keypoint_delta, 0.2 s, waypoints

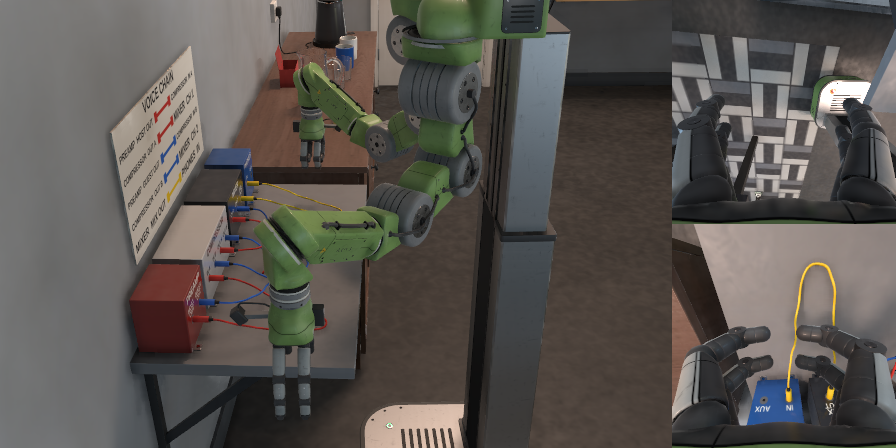R -87 842 1871, -1 100 0, -11 0 -99, 25, tips 18 -20 130, 18 20 131, -18 20 130, -18 -20 131. L -84 752 866, 0 100 0, 1 0 100, 126, tips 18 74 147, 18 -74 147, -18 -74 147, -18 74 147. Base. Camera 962, -1 48 88, 100 3 0

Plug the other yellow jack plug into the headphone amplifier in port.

done
